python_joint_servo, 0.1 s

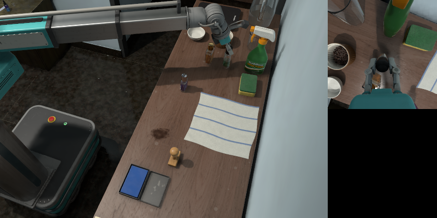R joints 65 216 220 0 -64 0, 468 -908 101, 18 -40 -90, -91 -42 0, 26. Torso joints 574. Camera -450 -972 953, 53 22 -82, 34 -94 -3
arm.servo_j([1.139, 0.216, 0.220, -0.005, -1.116, 0.002])
arm.gripper.move(0.026)
torso.move(0.574)

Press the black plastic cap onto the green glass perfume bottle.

arm.servo_j([1.138, 0.215, 0.220, -0.004, -1.120, 0.002])
arm.gripper.move(0.000)
torso.move(0.577)
